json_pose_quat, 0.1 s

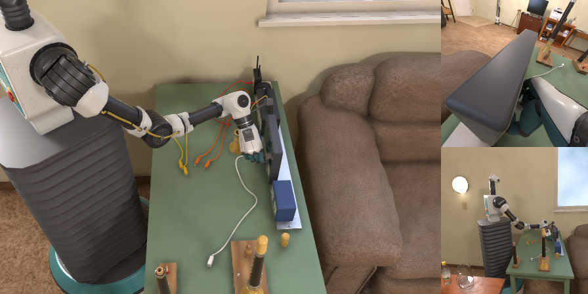R 510 -417 802, 30 -24 -92, -59 -80 2, 20, tips 17 23 106, 17 71 108, 6 43 74, -10 40 66, -22 39 59. Base. Camera -209 -996 1922, 43 48 -76, 76 -65 1
{"arm": {"position": [0.510, -0.417, 0.802], "rotation": [0.068, 0.932, -0.306, 0.182], "gripper": 0.020, "thumb": [0.017, 0.023, 0.106], "index": [0.017, 0.071, 0.108], "middle": [0.006, 0.043, 0.074], "ring": [-0.010, 0.040, 0.066], "little": [-0.022, 0.039, 0.059]}, "base": [0.000, 0.000, 0.000]}

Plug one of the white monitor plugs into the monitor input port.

{"arm": {"position": [0.507, -0.416, 0.807], "rotation": [0.071, 0.931, -0.305, 0.189], "gripper": 0.018, "thumb": [0.017, 0.025, 0.105], "index": [0.017, 0.069, 0.107], "little": [-0.021, 0.039, 0.060]}}
